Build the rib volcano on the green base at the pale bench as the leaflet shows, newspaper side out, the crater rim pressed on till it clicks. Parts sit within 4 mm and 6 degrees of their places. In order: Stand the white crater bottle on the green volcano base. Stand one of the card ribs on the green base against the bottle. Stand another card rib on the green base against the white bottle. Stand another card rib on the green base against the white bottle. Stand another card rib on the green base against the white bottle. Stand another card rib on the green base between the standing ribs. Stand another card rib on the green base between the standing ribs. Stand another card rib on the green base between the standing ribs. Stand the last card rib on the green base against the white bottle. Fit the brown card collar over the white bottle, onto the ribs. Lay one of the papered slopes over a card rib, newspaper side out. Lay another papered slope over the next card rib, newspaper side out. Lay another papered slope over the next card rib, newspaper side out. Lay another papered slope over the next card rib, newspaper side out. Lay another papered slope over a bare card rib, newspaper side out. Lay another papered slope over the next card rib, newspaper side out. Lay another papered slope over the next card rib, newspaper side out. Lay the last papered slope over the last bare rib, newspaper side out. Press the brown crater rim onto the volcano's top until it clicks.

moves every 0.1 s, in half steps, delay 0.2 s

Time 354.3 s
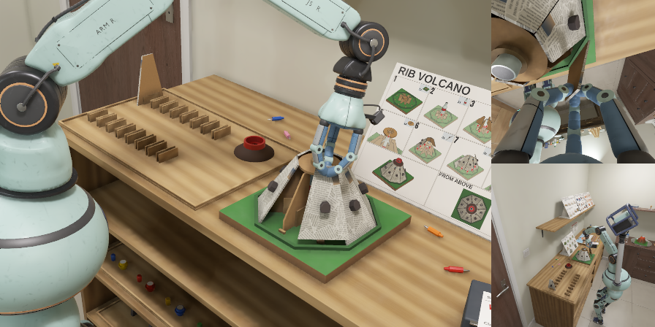C529 R539643506478594474501473404000t500493646i504507645m494506644e475547517

R500522504
R500518500
R502510498
R504506498
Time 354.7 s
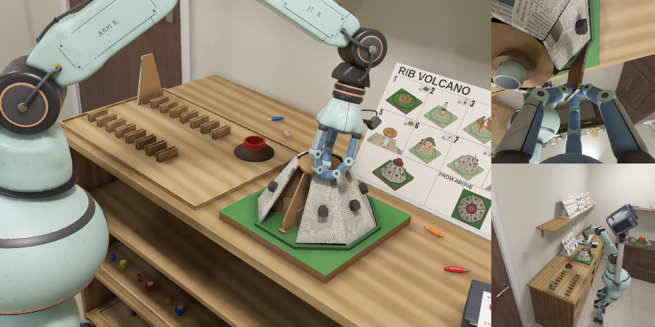C529 R539648508477594473503473404000t500493646i504507645m494506644e476549518

R502504498
hold
hold
R500502498t500520488i479485482m522486483
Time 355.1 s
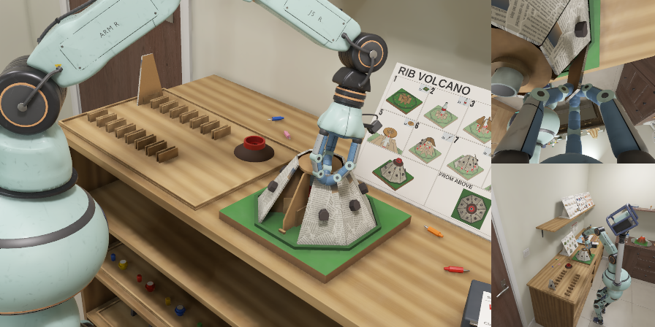C529 R539649508477594473503473404000t500493646i504507645m494506644e477549518

Rt500499500i499500500m501500500
R498502496t500498500i502501500m498501500
R498502496t500496500i503502500m497502500
R500498502506500500500t500489500i509504500m491504500
R502494506514500501500t500487500i510503501m492503501
R501494508522500500500t500491500i510502501m493502501
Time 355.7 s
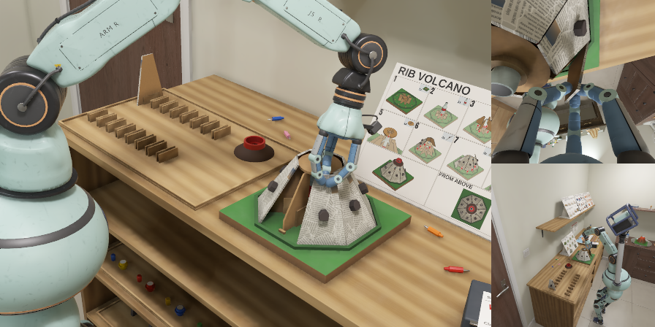C529 R539649508477594475503475403010t500487646i508509645m490509645e477549517

R499498510528500500500t500497500m496500501
R499500510530500500500m497500501
R501502510528500500500
R499502508524500500500i501500500
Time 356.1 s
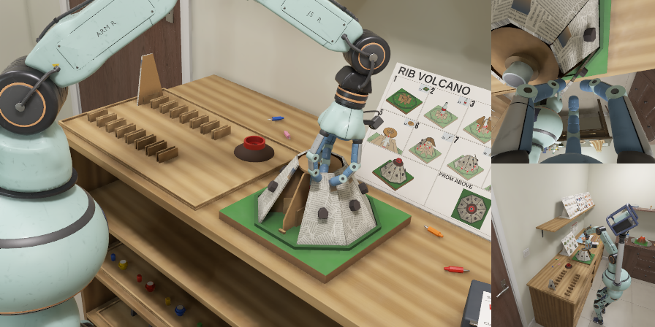C529 R539648510477597493503494400026t500478647i517511646m483510646e476547513

R499498508518500501500
R500478504510500501500
R498462506504498500500
R484456523504486496500
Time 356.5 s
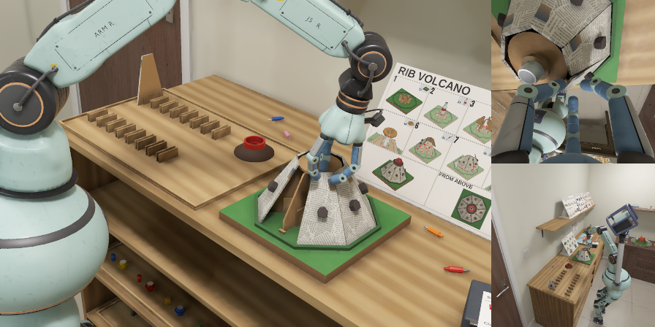C529 R539647512477597506503507400027t500478647i518511646m482511646e476547510

R469460546508470495500
R451468571511456493500
R442478590513446489500
R435484600515438489500
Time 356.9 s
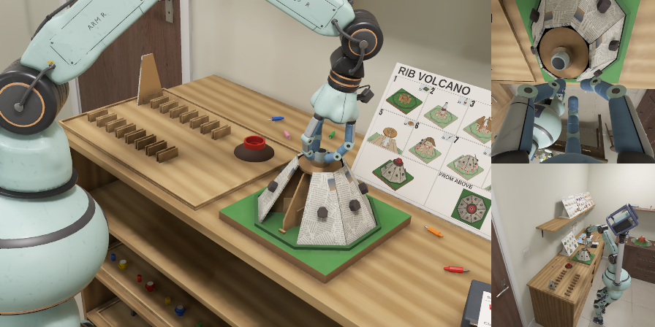C529 R535639520480598507519511402027t500478647i518511646m482511646e470541512

R430486605513432489500
R428488605513432487500
R428490607513432487500
R428492607511432487500
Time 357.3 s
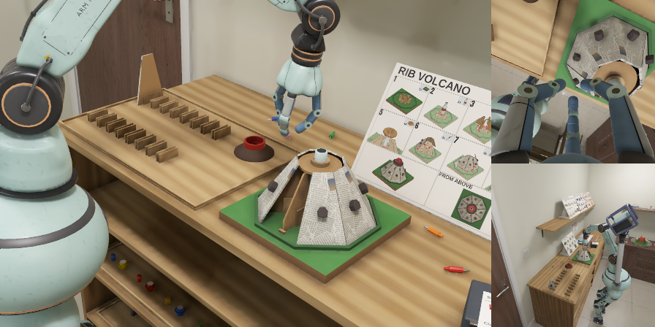C529 R518635545486599509568516429027t500478647i518511646m482511646e454529522

R428494607511432485500
R428494607511432485500
R428494607509432487500
R428494607507432486500
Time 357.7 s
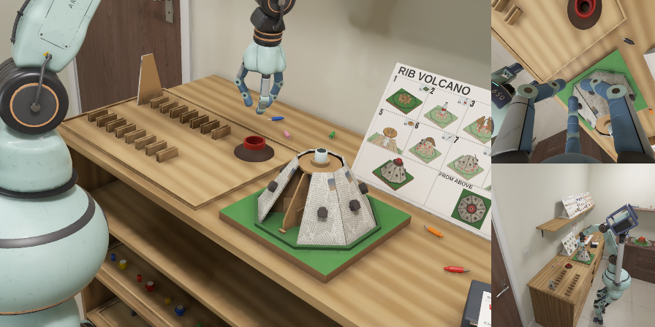C529 R503634569493599510596509474027t500478647i518511646m482511646e442524528

R430494607507434484500
R430494605505434484500
R428496605503432484500
R428496607503432484500
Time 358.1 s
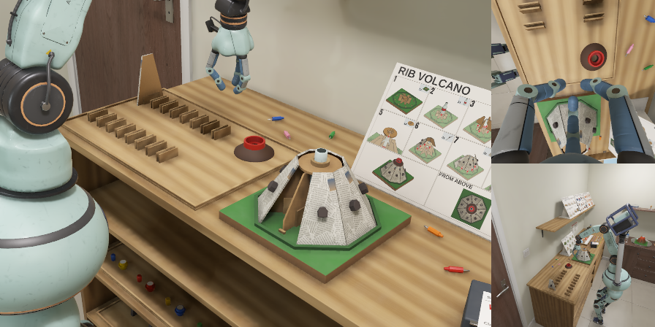C529 R487632592499599512597498526027t500478647i518511646m482511646e435523534

R430494607503434484500
R430494607501434482500
R428496607501432482500
R428496605499432482500
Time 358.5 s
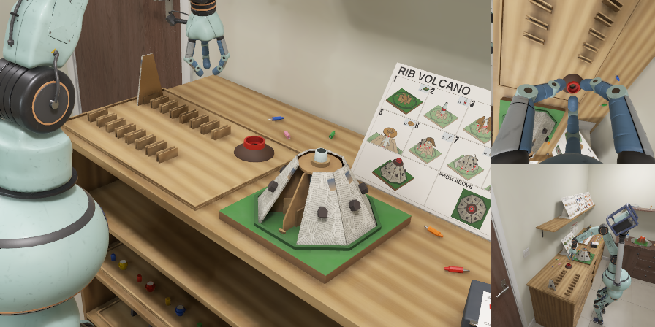C529 R472631616506599514570486570027t500478647i518511646m482511646e430525543

R428496607497432482500
R428498607497434482500
R428500607495434482500
R428502605493434479500
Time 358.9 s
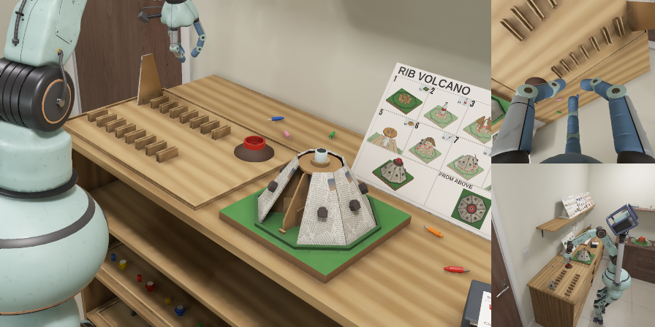C529 R456631640512598516523482596027t500478647i518511646m482511646e425530555

R428504605493434479500
R428506605493434479500
R429510603493436479500
R435518596491440481500
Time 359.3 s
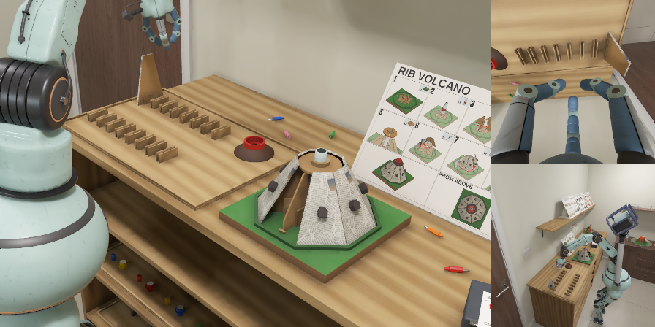C529 R441631663518597517470489595027t500478647i518511646m482511646e418542571

R442526588491446481500
R455536569495458486500
R467542548497470490500
R484542525498484494500
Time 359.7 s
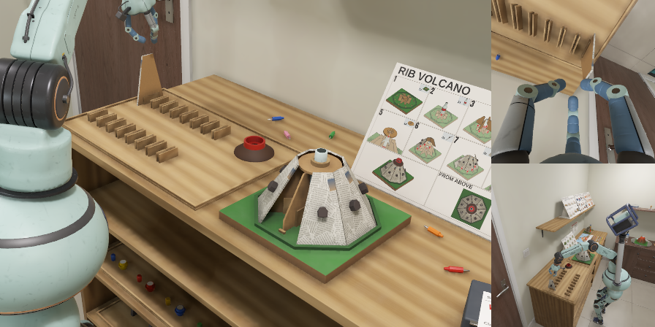C529 R429636681523596519437500578027t500478647i518511646m482511646e412556583

R497538508
R502522502
R500506500
hold
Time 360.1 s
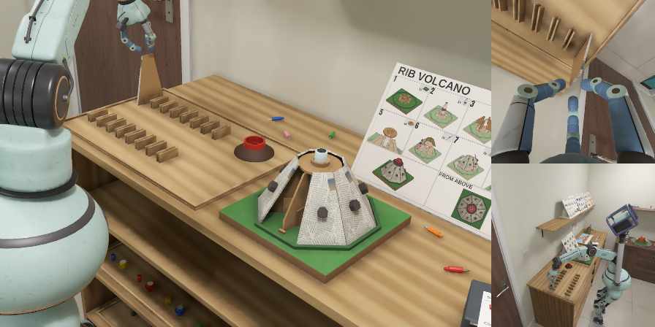C529 R426645686524595519429504571027t500478647i518511646m482511646e409566588

hold
hold
R500514500502500502500t500505500i496497500m504498500
R500526500
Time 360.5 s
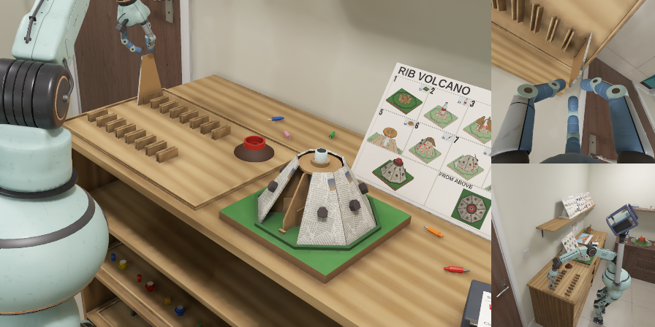C529 R426645686524595520429503571027t500478647i518511646m482511646e409566588

R502528500t500505500m504497500
R500526500t500505500i496498500m504497500
R500520500t500505500i496498500m504497500
R500514500t500505500i496498500m505498500
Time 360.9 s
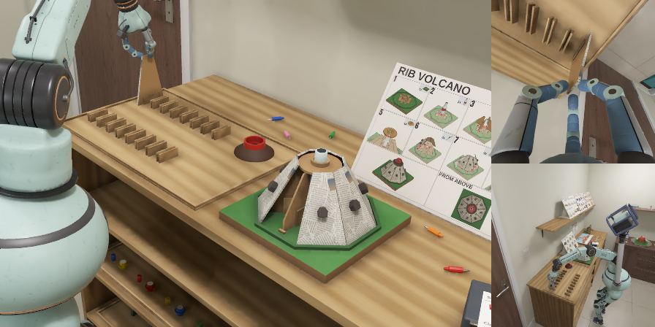C529 R426650686523595521429502571016t500485647i514508646m486508647e410567589

R500508500t500505500i496497500m505498500
Rt500503500i496497500m505497500
Rt500499500i496497500m500499500
R500498500i495497499
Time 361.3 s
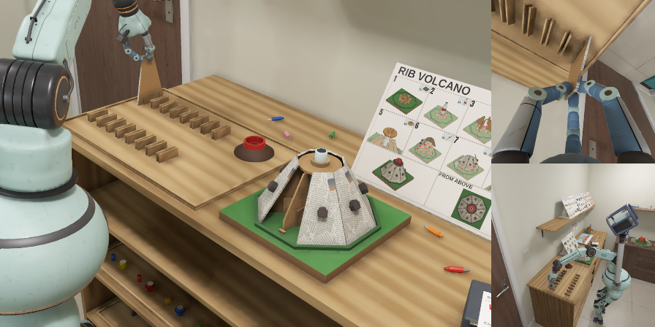C529 R426652686523595521429502571007t500489647i510506647m491506647e410568589

R500486500i494496499
R500470498500502500500t500510496i491494494m511493494
R505454492502506502500t500525485i476485479m528484478
R511444481502514506500t500535474i465479461m538478461
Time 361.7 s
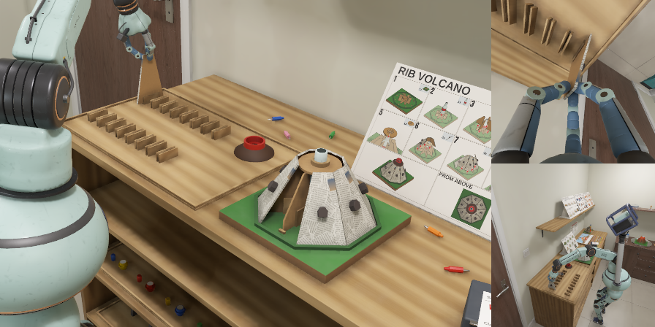C529 R426649685523595521430502571003t500488647i506504647m492505646e410566589

R527448454505534512500t500536470i463477456m539477455
R543458427509554521500t500535472i463477456
R555464406512570525500
R561470396510578527500
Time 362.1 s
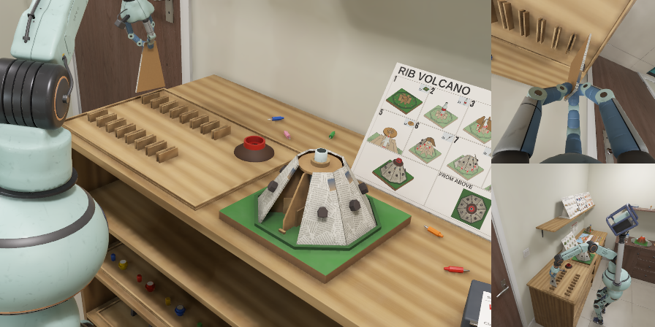C529 R432638676520596520450493586000t500491646i504504645m495504645e414553580

R564476392508582529500
R566480390506584530500
R566480390504584528500
R566480390502586528500
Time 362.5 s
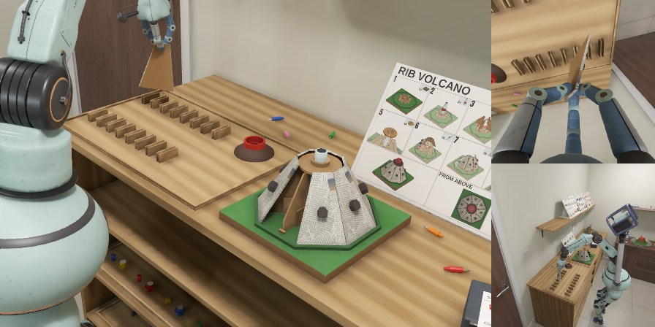C529 R445633652511598518512481597000t500491646i504504645m495504645e422536563

R564480390500586528500
R566480390498586526500
R566482390496586526500
R566482390494584526500
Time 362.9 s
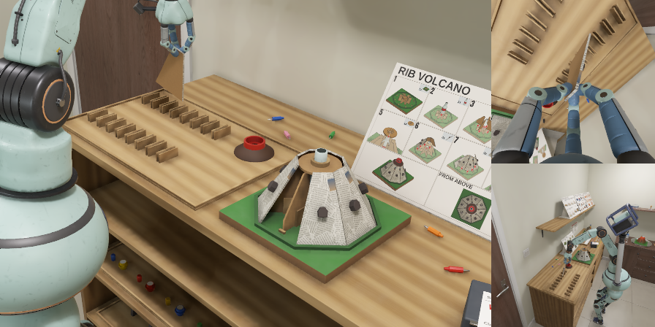C529 R459628628502599516572488568000t500491646i504504645m495504645e427526547

R566480390492584524500
R564480390490584523500
R564482390488586523500
R566482390486586523500
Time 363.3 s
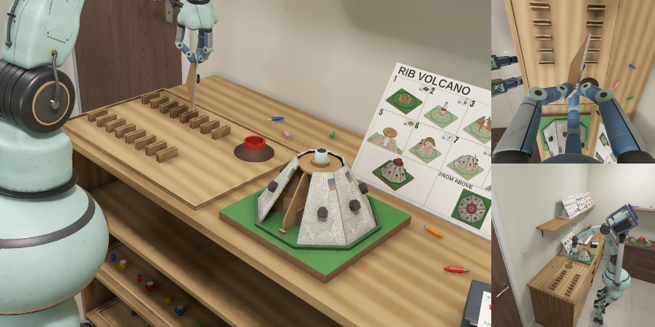C529 R472624603492599513599507510000t500491646i504504645m495504645e429521535

R568480390484584521500
R566482390481582521500
R566482390479584521500
R566482390479584521500
